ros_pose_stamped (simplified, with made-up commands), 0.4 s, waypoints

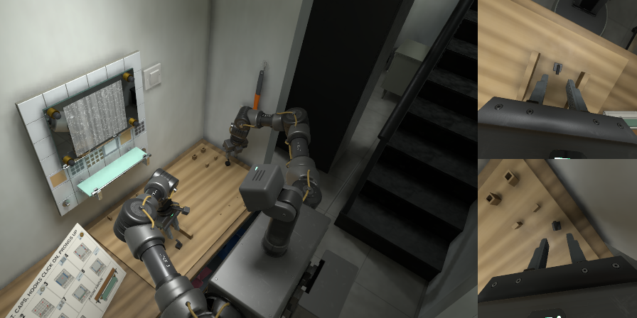R 530 -606 104, 19 -11 -97, -49 -87 0, 36. L 467 -92 103, -26 -4 -97, -12 99 0, 36. Base. Camera -57 506 1315, 31 -64 -70, -84 -54 12
right_pose: {position: {x: 0.5302, y: -0.6064, z: 0.1035}, orientation: {x: 0.961, y: -0.253, z: 0.109, w: 0.031}}
right_gripper: {position: 0.0358}
left_pose: {position: {x: 0.4673, y: -0.0924, z: 0.1034}, orientation: {x: 0.061, y: -0.989, z: 0.010, w: 0.132}}
left_gripper: {position: 0.0361}
base: {forward: 0.0000, left: 0.0000, turn_left: 0.000}

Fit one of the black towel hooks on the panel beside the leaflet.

right_pose: {position: {x: 0.5302, y: -0.6062, z: 0.1035}, orientation: {x: 0.961, y: -0.253, z: 0.109, w: 0.031}}
left_pose: {position: {x: 0.4512, y: -0.0947, z: 0.0317}, orientation: {x: 0.065, y: -0.989, z: 0.007, w: 0.130}}
